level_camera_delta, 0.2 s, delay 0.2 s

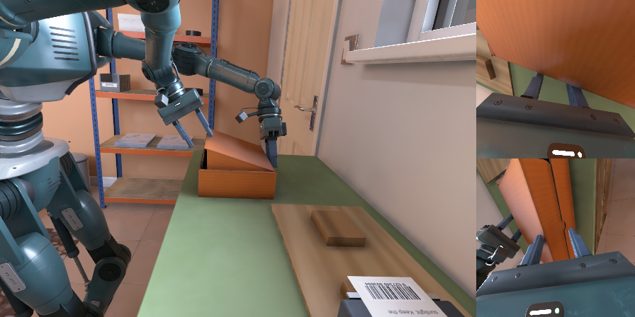R -93 182 752, 53 84 2, -84 53 -6, 50. L 112 244 756, 12 94 -32, -2 33 94, 45. Base. Camera 299, 2 30 95, 100 -7 0

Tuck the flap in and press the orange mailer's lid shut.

R497538500500500500499 L500500500
